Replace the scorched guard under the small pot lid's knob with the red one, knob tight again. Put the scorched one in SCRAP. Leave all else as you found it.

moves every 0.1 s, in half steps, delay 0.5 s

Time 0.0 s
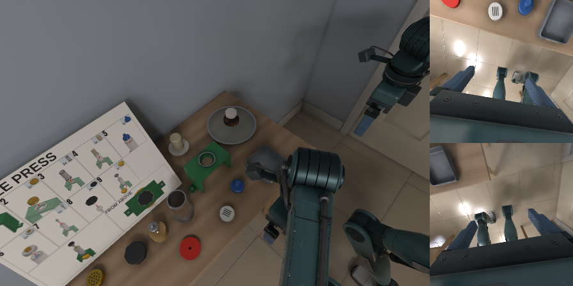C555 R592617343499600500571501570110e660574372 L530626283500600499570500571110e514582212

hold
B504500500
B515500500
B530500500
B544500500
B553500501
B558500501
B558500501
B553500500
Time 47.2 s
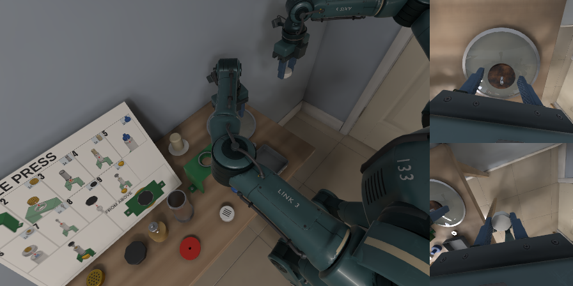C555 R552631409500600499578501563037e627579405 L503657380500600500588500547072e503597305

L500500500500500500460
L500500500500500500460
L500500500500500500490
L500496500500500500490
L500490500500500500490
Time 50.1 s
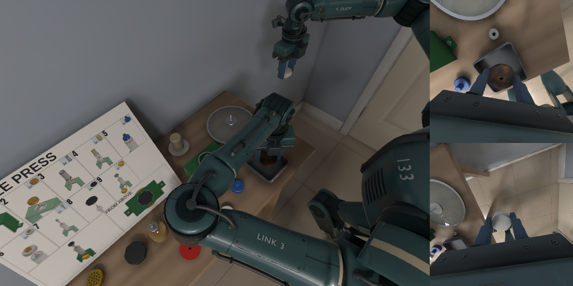C555 R553631409500600499578501563037e627579405 L530652337501600500600499502050e485591277

L500544500
L500540500
L500530500501500501500
L500518500
hold
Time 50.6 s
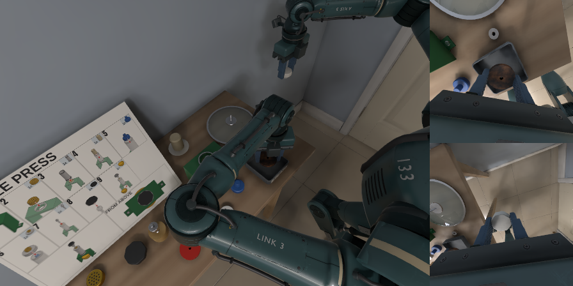C555 R553631409500600499578501563037e627579405 L530654336501600500600499502050e485592277

R500500500
hold
hold
L500508500500500500514
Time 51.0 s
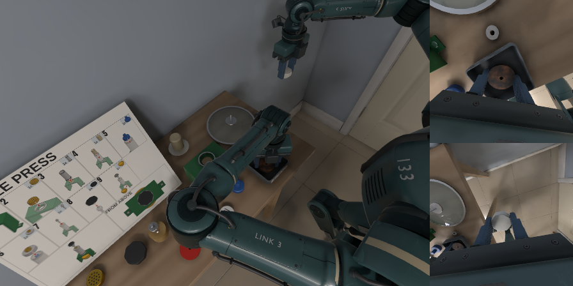C555 R552631409500600499578501563037e627579405 L530663336500600500600500502050e485597277

hold
hold
hold
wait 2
L500502500
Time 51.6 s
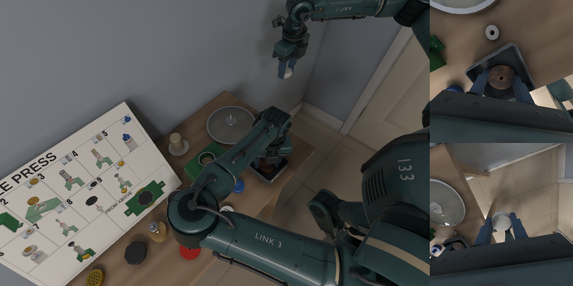C555 R553631409500600499578501563037e627579405 L530663336500600500600500502050e485597278

L501494499
L500484500
L500470500
L495458494e499470490
L485448484499496499500
L465452464499490499500
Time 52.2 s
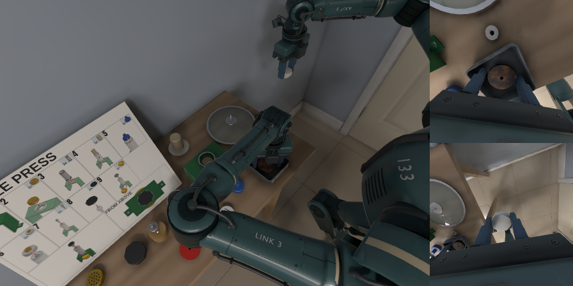C555 R553631409500600499578501563037e627579405 L530663336500600500600500502064e485597278

L443470444500484500500
L430486429500480500500
L424494423500478500500
L424498423500476500500
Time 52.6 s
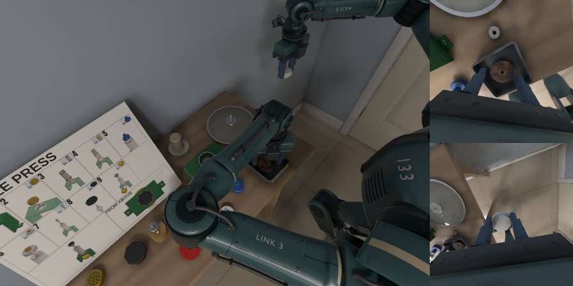C555 R553631409500600499578501563037e627579405 L529655336500600500600500502064e485593277

L424500423499474501500e503506394
L424502423499474501500e512504397
L424500423500474500500
L424500426500474500500
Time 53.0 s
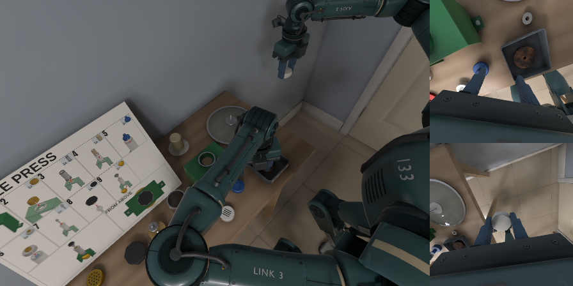C555 R552631409500600499578501563037e627579405 L516649323500600500599500515064e481591260

L423500424499474501500
L424500423499476501500
L424500423500476500500
L427506426500478500500
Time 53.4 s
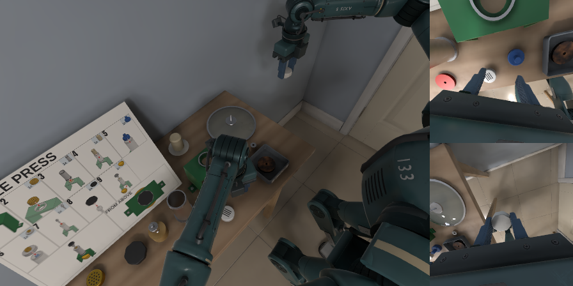C555 R553631409500600499578501563037e627579405 L500649306500600501594500533064e481592236

L431516430499482501500
L447528448499490501500
L473536473500496500500
L493530493
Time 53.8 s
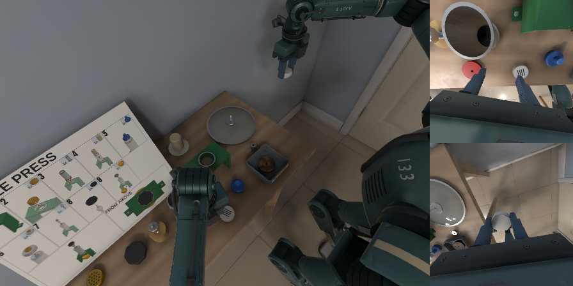C555 R553631409500600499578501563037e627579405 L483649289500600501586500551064e487596217

L499514499
hold
hold
hold
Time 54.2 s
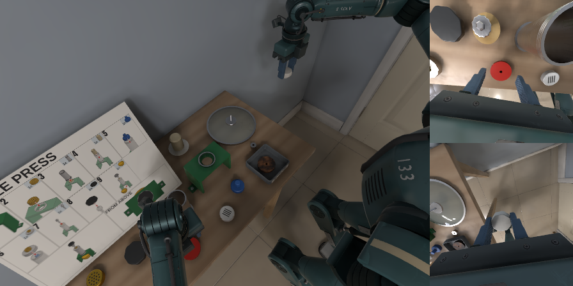C555 R553631409500600499578501563037e627579405 L471654276500600500580500560064e493599206

hold
L507504502500500500507
L514510501
L513522499
L507530499
L501528499
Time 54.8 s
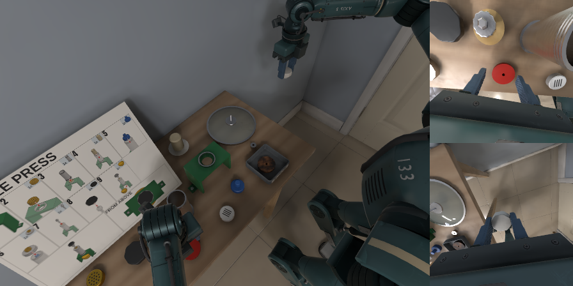C555 R553631409500600499578501563037e627579405 L470657276500600500580500560064e494599205

L500520500
L500510500
hold
L500500500
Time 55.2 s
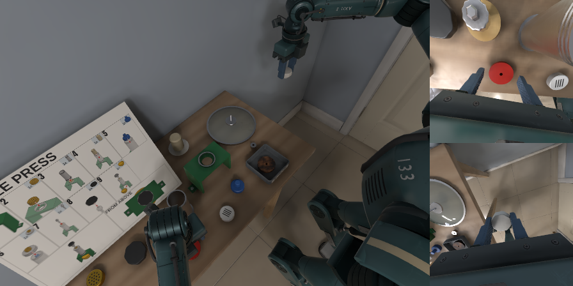C555 R553631409500600499578501563037e627579405 L473660276500600500580500560071e494600205

hold
L500500500500500500460
L500500500500500500460
L500500500500500500460
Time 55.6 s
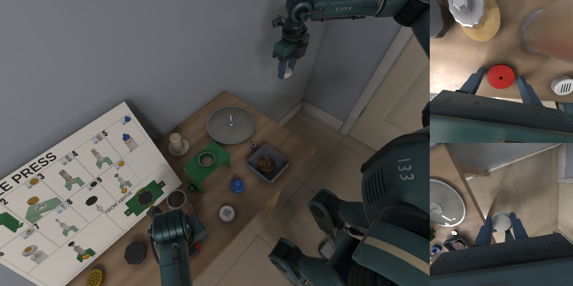C555 R553631409500600499578501563037e627579405 L473664276500600500580500560071e494600205

L500500500500500500460
L500500500500500500460
L500500500500500500490
L500498500500500500490
L500492500500500500490
L500482500
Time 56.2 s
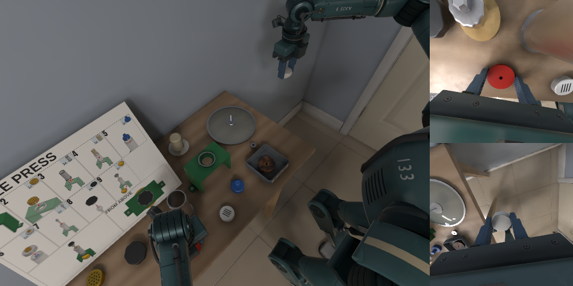C555 R553631409500600499578501563037e627579405 L473664276500600501580500560056e494600205

L501460501
L503438503
L508418509500502500500
L516408521
L531420540499504499500e479474536
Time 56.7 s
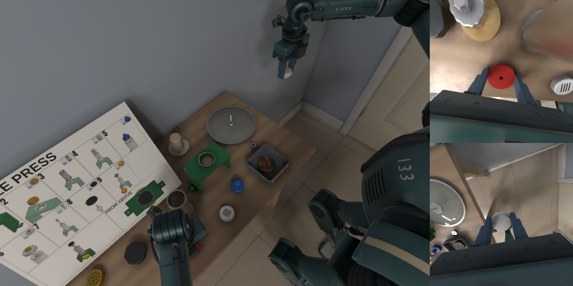C555 R553631409500600499578501563037e627579405 L473663276500600500580500560055e494600205

L544442560499504499500e469470555
L552468577499504501500e464474568
L553490585500504500500e465478575
L550500590501504499500e468478583
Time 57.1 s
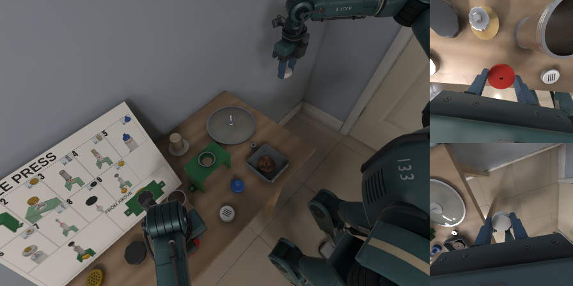C555 R553631409500600499578501563037e627579405 L473650277500600501580500560055e494599205

L541502595501504499500e472478594
L534502599500504500500
L527500600500504500500
L522498602501506499500
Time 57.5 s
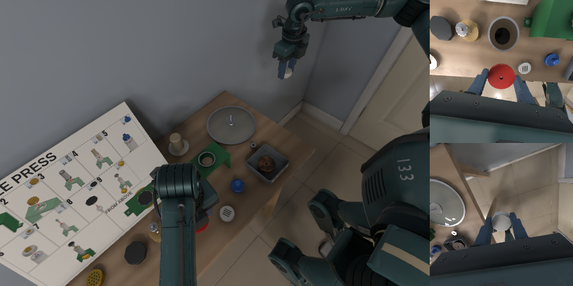C555 R553631409500600499578500563037e627579405 L482637289499600500582501558055e488593216

L518500603
L518500603503504500500
L518500603501504501500e515486603
L517500601501504501500
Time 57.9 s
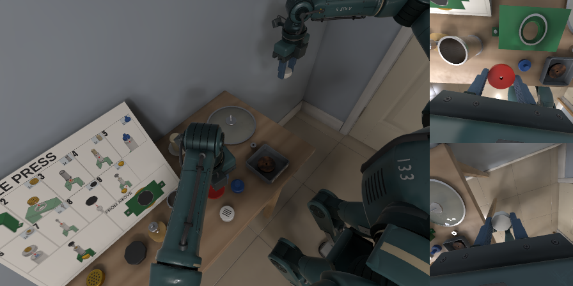C555 R553631409500600499578500563037e627579405 L491637309500600500583500555055e482589236

L515498603501506501500
L515500603
L517500601501504499500
L517502601503504500500
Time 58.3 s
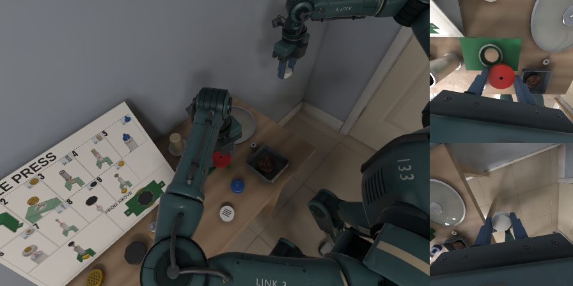C555 R552631409500600500578500563037e627579405 L495637332501600500585500552055e481587259

L514508598501504501500
L512528587
L508546568
L504550540e530522535
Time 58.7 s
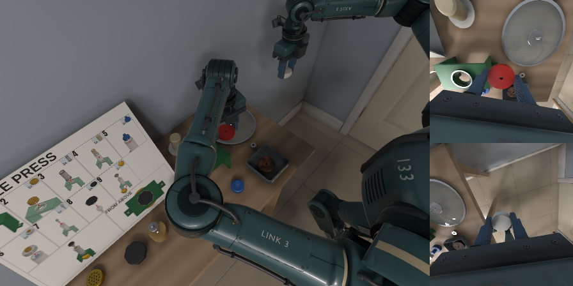C555 R553631409500600499578500563037e627579405 L499637354500600499587500549055e488586281

L499540514e508514509
L496522501
hold
hold
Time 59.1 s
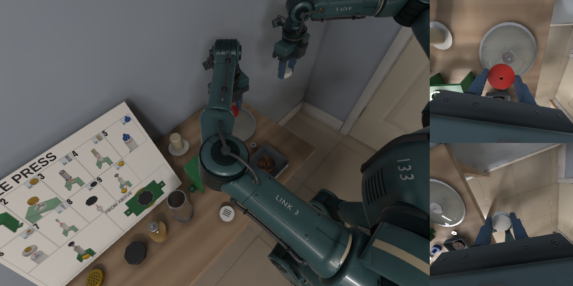C555 R553631409500600499578501563037e627579405 L503640375500600499588500547055e500589301

hold
hold
L499502499
L500504497
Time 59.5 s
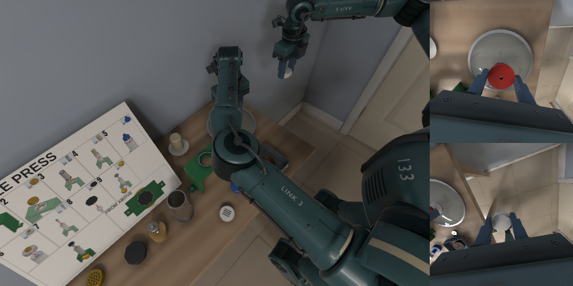C555 R552631409500600499578501563037e627579405 L503648380500600500588500547055e504593306

L500508497
L499512499
L500520500
L500526500
L500526500
L500524500
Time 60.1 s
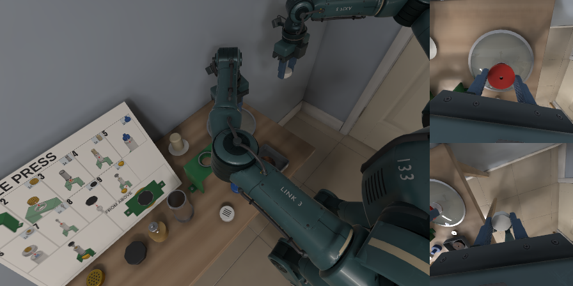C555 R553631409500600499578501563037e627579405 L503649380500600500588500547055e503593305

L500518500
L500510500
hold
hold
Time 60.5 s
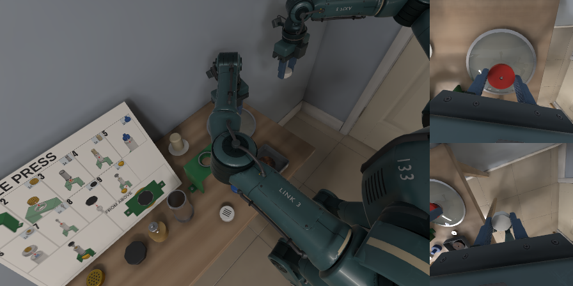C555 R553631409500600499578501563037e627579405 L503653380500600500588500547055e503595305

L500502500500500500511
hold
hold
hold
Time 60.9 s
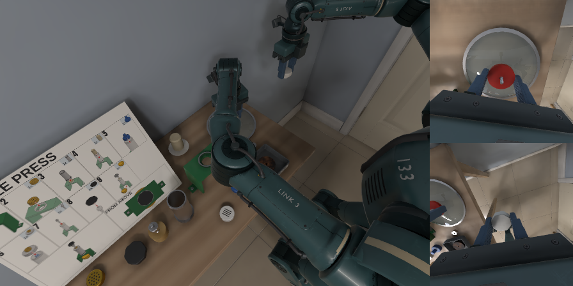C555 R553631409500600499578501563037e627579405 L503657380500600500588500547055e503597305

L500498500
L500492500
L500484500
L500474500
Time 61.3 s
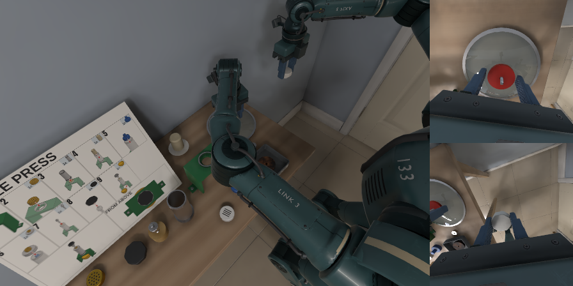C555 R553631409500600499578501563037e627579405 L503657380500600500588500547066e503597305

L500470497
L511470485500498500500
L524476467500494500500e476476473
L538484449500490500500
L547492436499486499500
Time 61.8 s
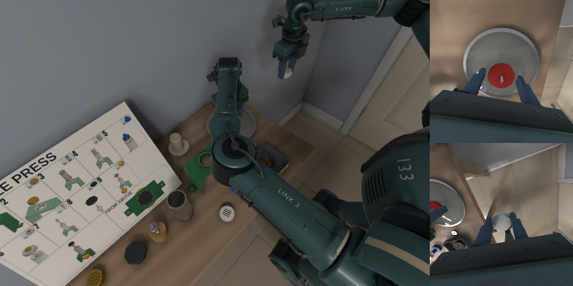C555 R553631409500600499578501563037e627579405 L503655380500600500588500547066e503596305

L550500430499482499500
L550508430500482500500
L544522438500484500500e476498462
L535532452499486499500
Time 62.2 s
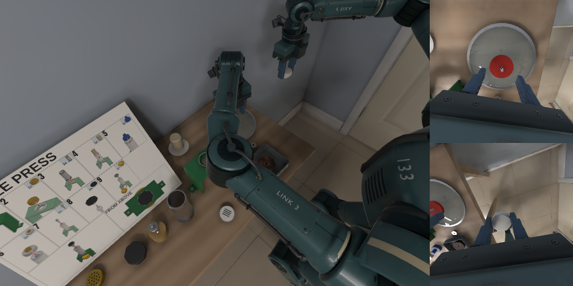C555 R552631409500600499578501563037e627579405 L506649376500600500587500549066e500592302

L518536473
L506532492
L500518500
hold
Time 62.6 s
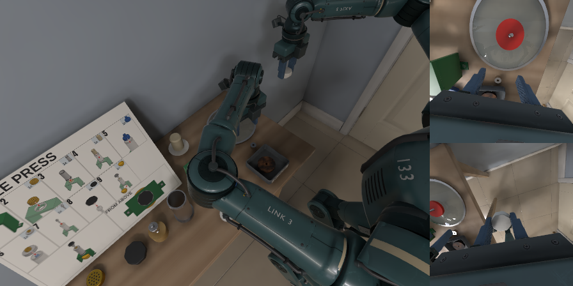C555 R553631409500600499578501563037e627579405 L516649362499600501581500559066e492591291

L500500500
L500500500500498500500
hold
L500500500500500500500
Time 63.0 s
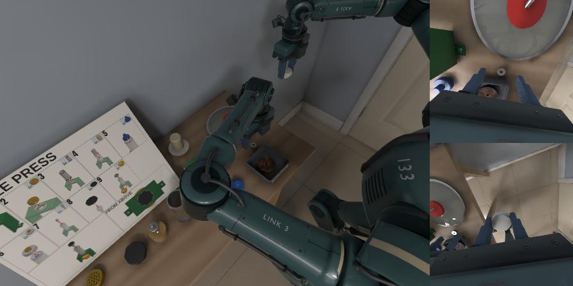C555 R553631409500600499578501563037e627579405 L521656355500600500577500564066e490593288

L500502500500500500470
L500514500
L501528499
L501532499
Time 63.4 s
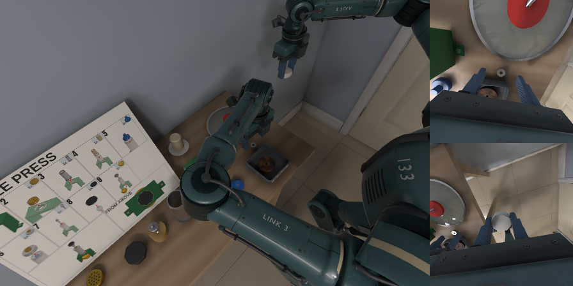C555 R553631409500600499578501563037e627579405 L521656355500600500576500565066e490593288

L500528500
L500518500
hold
hold
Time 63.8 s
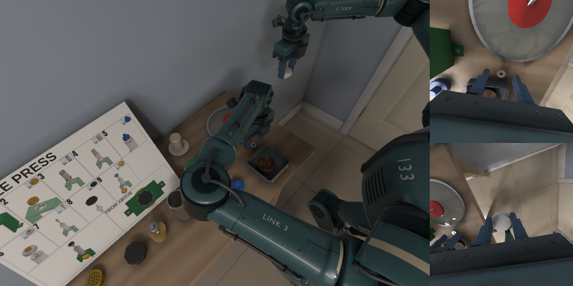C555 R553631409500600499578501563037e627579405 L521659355500600500576500565046e490594288

hold
L500500500500500500464
hold
hold
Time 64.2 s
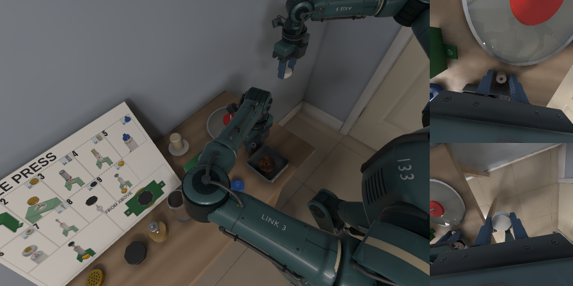C555 R553631409500600499578501563037e627579405 L521664355500600500576500565036e490597288

hold
hold
hold
L500496500
L499488499
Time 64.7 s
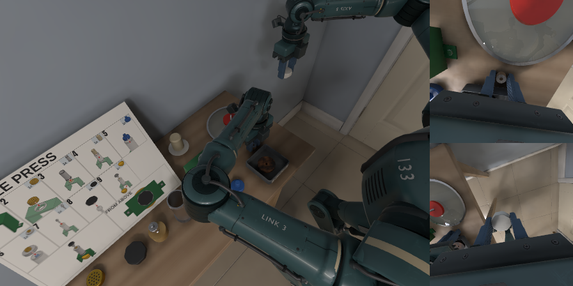C555 R553631409500600499578501563037e627579405 L521664355500600500576500565021e490597288

L499472501500502500500
L496454504500506500500
L488442516500508500500e506466503
L476436536500512500500
L462452553500516500500
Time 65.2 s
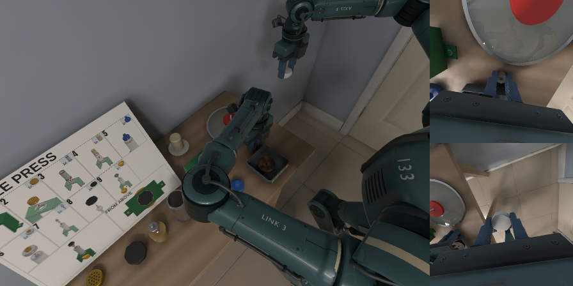C555 R553631409500600499578501563037e627579405 L521663355500600500576500565017e490597288

L453476567500518500500
L448494574500518500500
L450502570501516501500
L458504558501510501500
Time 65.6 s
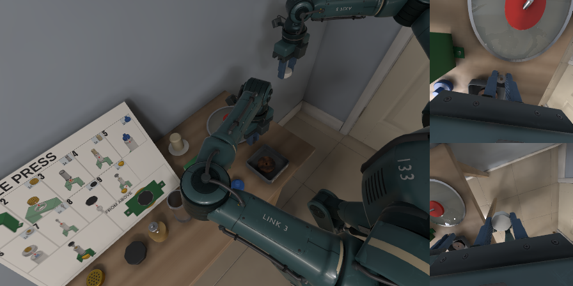C555 R553631409500600499578501563037e627579405 L520654357500600500579500562017e490592288

L470502541
L485502525501502501500
L494502511
hold
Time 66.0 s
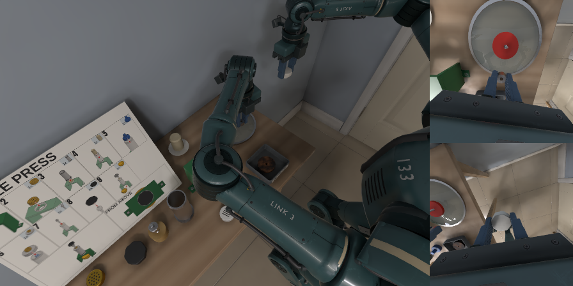C555 R552631409500600500578500563037e627579405 L510648370501600499586500551017e496591297

hold
hold
L499502499
L500504497
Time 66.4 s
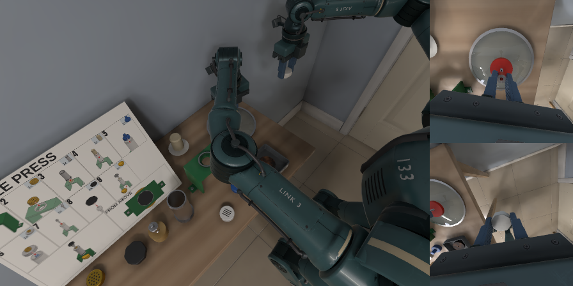C555 R553631409500600499578501563037e627579405 L503648380500600500588500547017e503593305

L501508499
L500512500
L500514500
L500516500
L500516500e500502500
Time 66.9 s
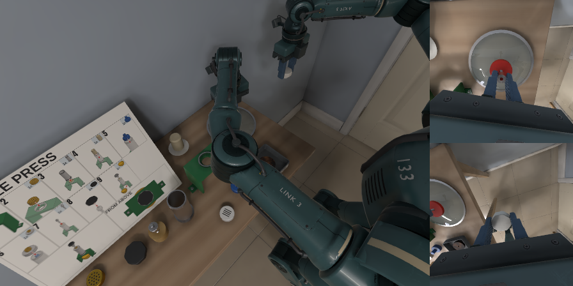C555 R553631409500600499578501563037e627579405 L503648380500600500588500547017e503593305

L500516500e501500504
L500512500
L500508500
L500504500
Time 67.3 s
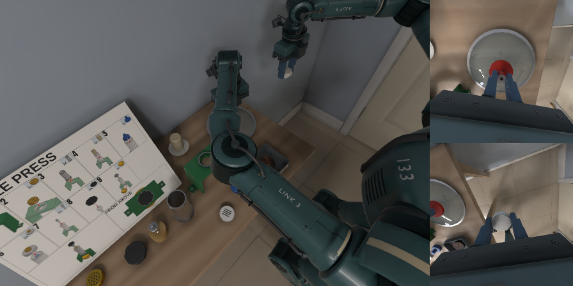C555 R553631409500600499578501563037e627579405 L503651380500600500588500547017e503594305

hold
hold
L500500500500500500540
L500500500500500500540
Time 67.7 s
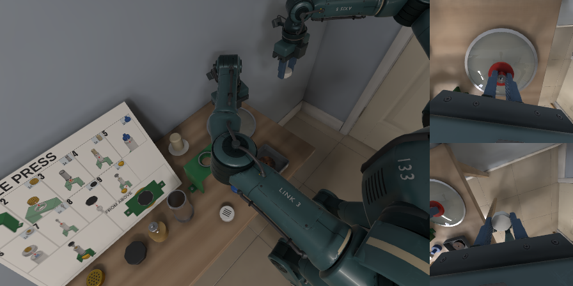C555 R553631409500600499578501563037e627579405 L503654380500600500588500547017e503595305

L500500500500500500540
L500500500500500500540
L500500500500500500540
L500500500500500500540
L500500500500500500532
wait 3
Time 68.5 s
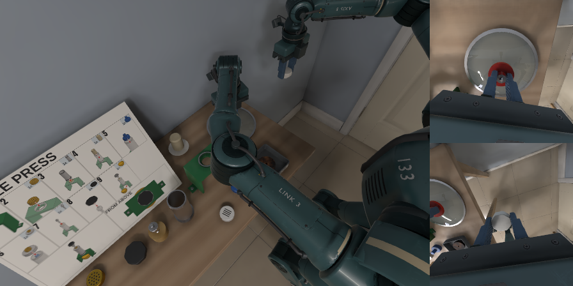C555 R553631409500600499578501563037e627579405 L503654380500600500588500547023e503595305

hold
L500498500
R497500500 L500494500
R483500491 L502480496501500501500
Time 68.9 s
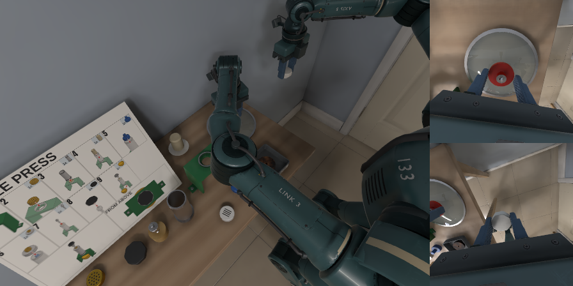C555 R553631409500600499578501563037e627579405 L503654380500600500588500547059e503595305

R467502481 L505470490506500503500
R449502471 L508474482517500509500
R437504463 L513484472528500515500
R428504457500494500500 L516492467536500519500
R417504451500484500500 L517496465540500520500
